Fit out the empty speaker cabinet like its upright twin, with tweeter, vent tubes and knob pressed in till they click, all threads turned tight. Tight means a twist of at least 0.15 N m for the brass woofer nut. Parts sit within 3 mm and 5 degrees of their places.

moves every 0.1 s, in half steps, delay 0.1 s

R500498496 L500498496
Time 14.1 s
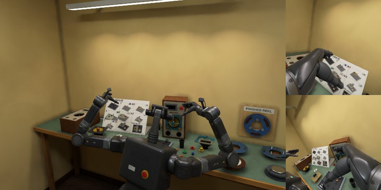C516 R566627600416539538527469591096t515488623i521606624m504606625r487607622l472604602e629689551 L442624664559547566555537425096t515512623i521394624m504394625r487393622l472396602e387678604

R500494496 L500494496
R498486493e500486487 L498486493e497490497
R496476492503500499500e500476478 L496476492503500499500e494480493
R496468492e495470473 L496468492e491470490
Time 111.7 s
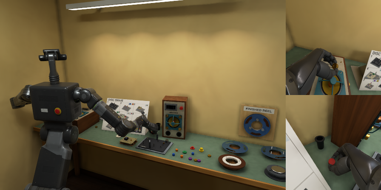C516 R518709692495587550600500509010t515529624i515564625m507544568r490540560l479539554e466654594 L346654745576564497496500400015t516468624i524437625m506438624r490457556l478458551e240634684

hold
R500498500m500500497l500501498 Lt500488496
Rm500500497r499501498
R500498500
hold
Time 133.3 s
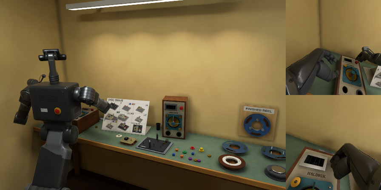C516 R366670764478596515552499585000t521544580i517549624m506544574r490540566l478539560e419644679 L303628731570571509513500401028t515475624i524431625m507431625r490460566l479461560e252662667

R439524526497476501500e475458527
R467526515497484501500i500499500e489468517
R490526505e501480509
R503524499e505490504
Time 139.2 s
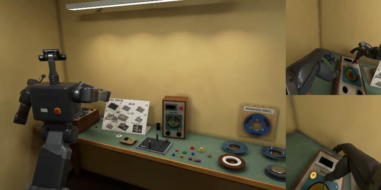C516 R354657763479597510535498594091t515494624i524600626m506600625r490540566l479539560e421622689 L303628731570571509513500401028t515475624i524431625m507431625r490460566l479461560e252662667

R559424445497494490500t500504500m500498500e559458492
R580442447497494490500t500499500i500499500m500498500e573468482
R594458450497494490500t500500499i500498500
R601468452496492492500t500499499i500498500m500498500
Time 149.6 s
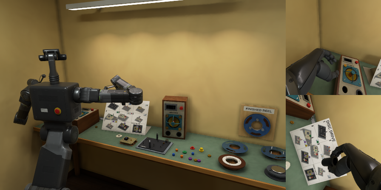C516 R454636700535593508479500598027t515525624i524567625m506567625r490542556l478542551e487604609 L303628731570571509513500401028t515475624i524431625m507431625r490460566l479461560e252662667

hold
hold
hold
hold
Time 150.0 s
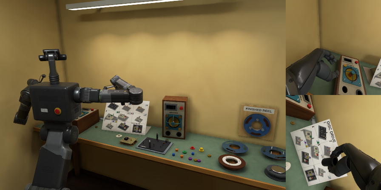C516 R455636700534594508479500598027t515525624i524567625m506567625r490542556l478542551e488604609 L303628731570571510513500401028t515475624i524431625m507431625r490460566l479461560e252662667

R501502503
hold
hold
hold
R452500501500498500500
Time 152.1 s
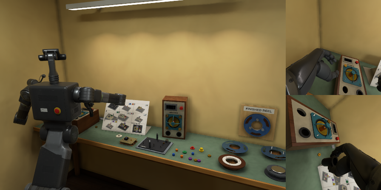C516 R383668711534593511468501595027t515525624i524567625m506567625r490542556l478542551e453630671 L303628731570571509513500401028t515475624i524431625m507431625r490460566l479461560e252662667

R520600527500494500500e512530474
R516584521e508528478
R511564511e503524482
R509548505
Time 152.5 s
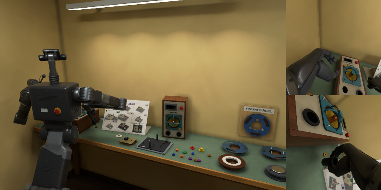C516 R385689716534593511465501594027t515525624i524567625m506567625r490542556l478542551e454637667 L303628731570571509513500401028t515475624i524431625m507431625r490460566l479461560e252662667

R506538502
R504534501
R503532499
R503528499
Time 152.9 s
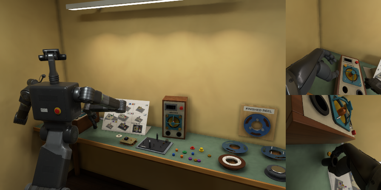C516 R386698717534593511465501594027t515525624i524567625m506567625r490542556l478542551e454641664 L303628731570571509513500401028t515475624i524431625m507431625r490460566l479461560e252662667

R501526498
R501516498
hold
hold
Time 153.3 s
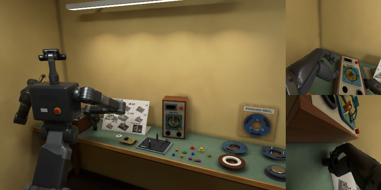C516 R386702718534593512465500594027t513525624i523566624m506567624r490542556l478542551e453643663 L303628731570571510513500401028t515475624i524431625m507431625r490460566l479461560e252662667

hold
R501516496t504513497m499495499r500501500
R503522497
R503520497
hold
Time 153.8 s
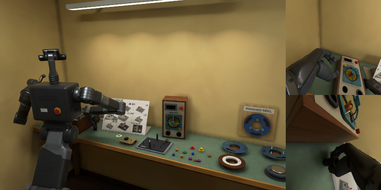C516 R386704718534593512465500594026t513525624i523566624m505567624r490543556l478542551e453644663 L303628731570571510513500401028t515475624i524431625m507431625r490460566l479461560e252662667

hold
Rt503509499i500497500m500496500
Rt501503500i500499500m500499500
Rt500499500i500501500m500501500
R503508499t500499500i500501500
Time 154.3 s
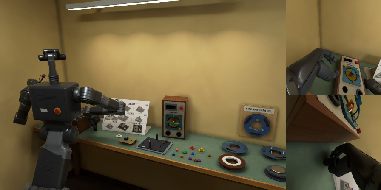C516 R386704717534593512465500594027t513524624i524566625m505567625r490543556l478542551e453644663 L303628731570571510513500401028t515475624i524431625m507431625r490460566l479461560e252662667

Rt500498500i500502500m500502500
Rt500498500i500503500m500503500
Rt501494500i500506500m500507500r500499501l500499501
Rt501489500i500512500m501512500r500499504l501498504
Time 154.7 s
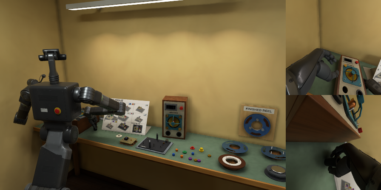C516 R386705717534593512465501594033t513522624i523569625m505570625r490543556l478542551e453644663 L303628731570571509513500401028t515475624i524431625m507431625r490460566l479461560e252662667

Rt502490500i500511500l500499503
Ri500508500m501507500r500499507l501498505
Rl500500503
Rr500499505l500500503
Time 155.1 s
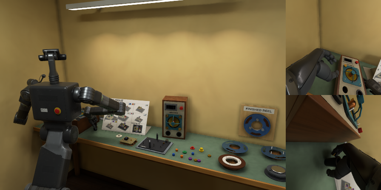C516 R386705717534593512465501594054t515512624i524581625m506581625r490541562l478540556e453644663 L303628731570571509513500401028t515475624i524431625m507431625r490460566l479461560e252662667

Rr500500502l500500502
Rr500500502
hold
R501496498l501500501
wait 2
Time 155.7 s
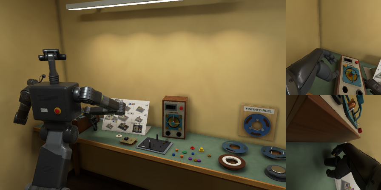C516 R386705717534593512465501594056t515511624i524581625m506582625r490540566l478540559e453644663 L303628731570571509513500401028t515475624i524431625m507431625r490460566l479461560e252662667

R503494499l500499501
R503480499
R501464498e507480509
R501456498e508476512
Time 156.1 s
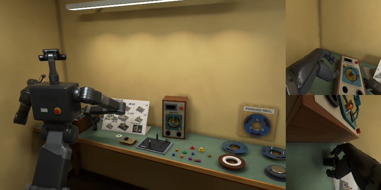C516 R386702717534593512465501594056t515511624i524581625m506582625r490540566l478539560e453643663 L303628731570571509513500401028t515475624i524431625m507431625r490460566l479461560e252662667

R503454499
R503454499
R500448500
R498440499
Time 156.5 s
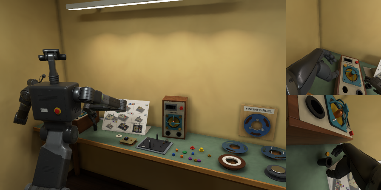C516 R386693717533593512465501594056t515511624i524581625m506582625r490540566l478539560e454639665 L303628731570571509513500401028t515475624i524431625m507431625r490460566l479461560e252662667

R496432499
R495440496e503470516
R497452497
R501474498
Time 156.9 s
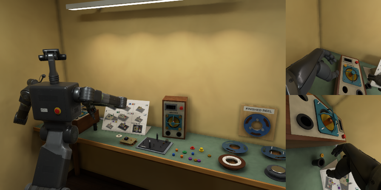C516 R385680717534593512465501594056t515511624i524581625m506582625r490540566l478539560e455634668 L303628731570571509513500401028t515475624i524431625m507431625r490460566l479461560e252662667

hold
hold
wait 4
R503498497
hold
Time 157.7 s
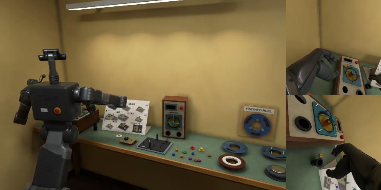C516 R385678717534593512465501594056t515511624i524581625m506582625r490540566l478539560e455632669 L303628731570571509513500401028t515475624i524431625m507431625r490460566l479461560e252662667

hold
hold
R503504499498494506500
R504508500493490512500
R509510499491486518500
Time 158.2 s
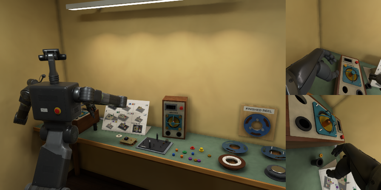C516 R385679717532594512463501593056t515511624i524581625m506582625r490540566l478539560e456632668 L303628731570571509513500401028t515475624i524431625m507431625r490460566l479461560e252662667

R511512500490484520500
R511514500490482522500
R508514501487480523500
R508512501488482521500
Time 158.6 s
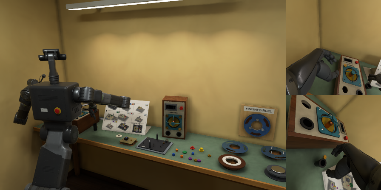C516 R386682717518598507453502588056t515511624i524581625m506582625r490540566l478539560e463631661 L303628731570571509513500401028t515475624i524431625m507431625r490460566l479461560e252662667

R508512501490484520500
R506510500494488517500
R506506500495492513500
R503502499
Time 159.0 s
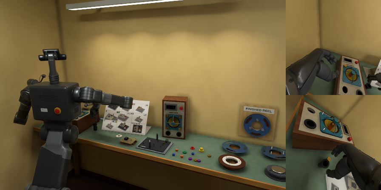C516 R387685717502600501442501581056t515511624i524581625m506582625r490540566l478539560e468630656 L303628731570571509513500401028t515475624i524431625m507431625r490460566l479461560e252662667

R503500499499498502500
hold
hold
R500520500
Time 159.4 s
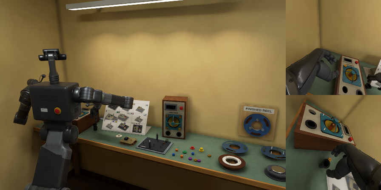C516 R387685717501600500441500581056t515511624i524581625m506582625r490540566l478539560e468630655 L303628731570571509513500401028t515475624i524431625m507431625r490460566l479461560e252662667

R500542500
R501552498
R502548501
R500540500501502503500
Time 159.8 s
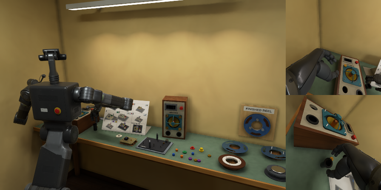C516 R387692717501600500441501581056t515511624i524581625m506582625r490540566l478539560e467633655 L303628731570571509513500401028t515475624i524431625m507431625r490460566l479461560e252662667

R501534498
R501526498500500500500e497506501
R501518498
R500508500
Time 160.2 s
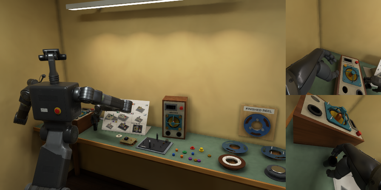C516 R387701717500600500441500581056t515511624i524581625m506582625r490540566l478539560e466636654 L303628731570571510513500401028t515475624i524431625m507431625r490460566l479461560e252662667

hold
hold
Rt500503500i500497500m500498500
Rt500509500i500492500m500492500
Rt500513500i500488500m500489500
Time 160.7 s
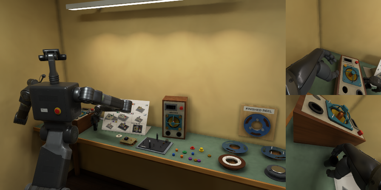C516 R387701717500600500441500581053t515512624i524580625m506581625r490540566l478539560e465637654 L303628731570571509513500401028t515475624i524431625m507431625r490460566l479461560e252662667

Rt500511500i500489500m500489500
Rt500510500i500489500m500489500
Rt500509500i500497500m500491500
Rt500499500i500501500m500501500
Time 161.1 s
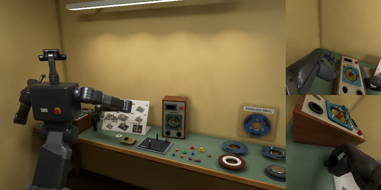C516 R387701717500600500441500581030t515524624i524568625m506569625r490540566l478539560e465637654 L303628731570571509513500401028t515475624i524431625m507431625r490460566l479461560e252662667

Rt500503499i499500500m500500499r500500499l501500499
Rt501508498i499496499m500497498r500500497l501500497
Rt501507498i500496499
Rt501508498i500495499m500494499r500500497
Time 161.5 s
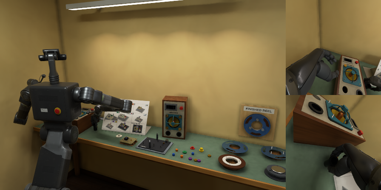C516 R387701717500600500441500581028t515525624i523568625m506568625r490540565l479539558e465637654 L303628731570571509513500401028t515475624i524431625m507431625r490460566l479461560e252662667

Rr500500497l501501497
hold
Rt500509498r500500497
Rr500500497l500500498
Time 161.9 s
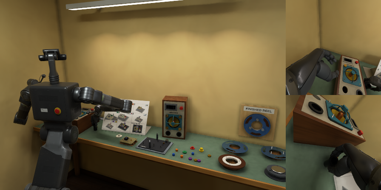C516 R387701717500600500441500581027t516525624i524567625m506567625r490540561l479540555e465637654 L303628731570571509513500401028t515475624i524431625m507431625r490460566l479461560e252662667

R503496499m500495498l500500498
R503478499t500510498r500501497l500500498
R500454500i499495499l500501498
R500430500500498500500
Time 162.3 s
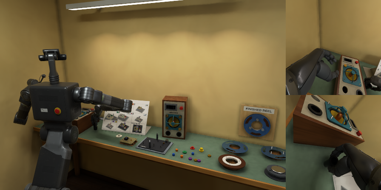C516 R388698717500600500441500581027t515525624i524567625m506567625r490541558l479540552e466636654 L303628731570571509513500401028t515475624i524431625m507431625r490460566l479461560e252662667

R501416498500494500500r500501499
R501402498500492500500t500511498l500501499
R496396499500490500500
R485396501500490500500m500494498r499501499e504446523
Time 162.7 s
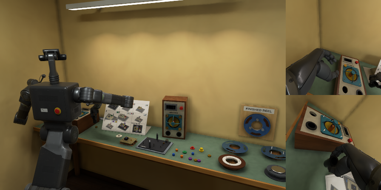C516 R387680717500600500438500578027t515525624i523566625m506567625r490542557l478541551e469628656 L303628731570571509513500401028t515475624i524431625m507431625r490460566l479461560e252662667

R468402499500490500500
R444420501500490500500t501512497
R423438501500490500500r500501499
R406456501498490499500
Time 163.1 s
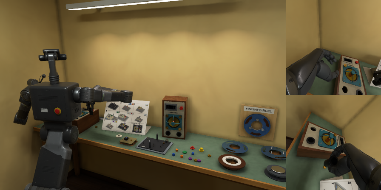C516 R379662718500600500432500573027t515525624i523567625m507567625r490542556l478542551e467619662 L303628731570571509513500401028t515475624i524431625m507431625r490460566l479461560e252662667

R401472502500490500500
R397486500499490502500e426492562
R397492500499490502500
R396496499500490500500
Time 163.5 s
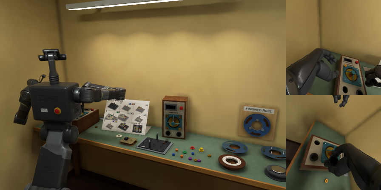C516 R357657718500600499427501568027t515525624i523567625m507568625r490543556l478542550e452617676 L303628731570571509513500401028t515475624i524431625m507431625r490460566l479461560e252662667

R399498501502492501500
R404498500502492501500
R411498499502492501500
R432498500502494501500
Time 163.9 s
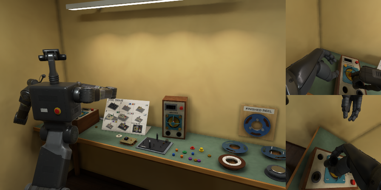C516 R336657718501600500423501563027t515525624i523567625m507568625r490543556l478542550e434617686 L303628732570571509513500401028t515475624i524431625m507431625r490460566l479461560e252662667

R451498499501494503500
R477498498
hold
hold
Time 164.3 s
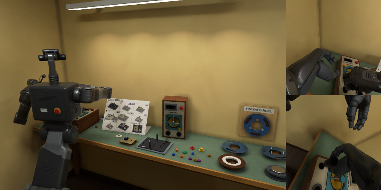C516 R326657718500600500420500561027t515525624i523567625m507568625r490543556l478542550e424617689 L303628731570571509513500401028t515475624i524431625m507431625r490460566l479461560e252662667

R503498499500500500500
R501498498
R501500498
R504514500493500506500
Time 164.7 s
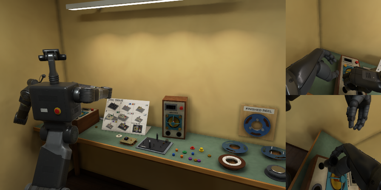C516 R327657718500600500420500561027t515525624i523567625m507568625r490543556l478542550e424617689 L303628731570571509513500401028t515475624i524431625m507431625r490460566l479461560e252662667

R508532501486500510500
R510540502482500513500
R507540503482500513500
R506534502488500508500e508524490
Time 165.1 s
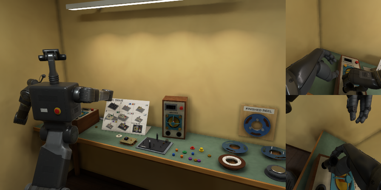C516 R327664719493599490420501560027t515525624i523567625m507568625r490543556l478542550e426623687 L303628731570571509513500401028t515475624i524431625m507431625r490460566l479461560e252662667

R504524500494500504500e504512495
R504516500
R504512500
R504506500503500499500
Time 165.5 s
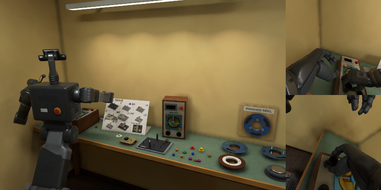C516 R328669719490598485420501560027t515525624i523567625m507568625r490543556l478542550e427626686 L303628731570571509513500401028t515475624i524431625m507431625r490460566l479461560e252662667

R503504499506500496500
R498504493512500492500
R493506489517500489500
R492508486518500487500
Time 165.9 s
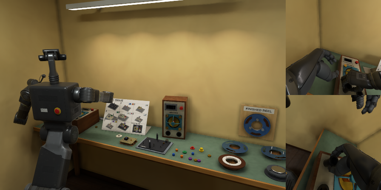C516 R328671719494599491420501560027t515525624i523567625m507568625r490543556l478542550e426626686 L303628732570571509513500401028t515475624i524431625m507431625r490460566l479461560e252662667

R494508487513500488500
hold
R501498496503500499500
hold
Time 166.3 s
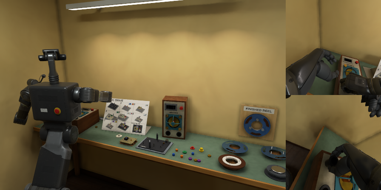C516 R327672717501600499420501561027t515525624i523567625m507568625r490543556l478542550e424626687 L303628731570571509513500401028t515475624i524431625m507431625r490460566l479461560e252662667

R503498499
R501500498
R501508498
R501518498
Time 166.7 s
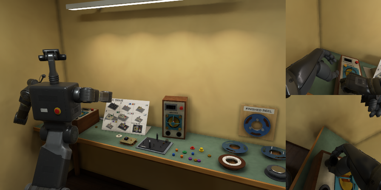C516 R327672718500600499421501561027t515525624i523567625m507568625r490543556l478542550e424626687 L303628731570571509513500401028t515475624i524431625m507431625r490460566l479461560e252662667

R501524498
R501522496
R503512499
R503504499
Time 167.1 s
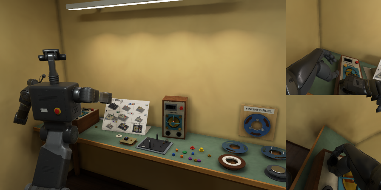C516 R327677718500600499420501561027t515525624i523567625m507568625r490543556l478542550e424629686 L303628731570571509513500401028t515475624i524431625m507431625r490460566l479461560e252662667

hold
hold
Rt500508498i500496499m499495498
Rt500503500i500499500m500498500
R503496499t500499500i500501500m500501500
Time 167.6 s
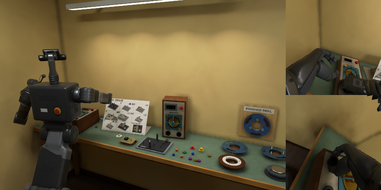C516 R327678718501600499421501561027t515525624i524567625m506568625r490543556l478542550e424629686 L303628731570571509513500401028t515475624i524431625m507431625r490460566l479461560e252662667

Rt500499500i500502500
Rt500499500i500502500m500502500
Rt500498500i500503500m500503500
Rt500495500i500506500m500506500r500499501l500499501
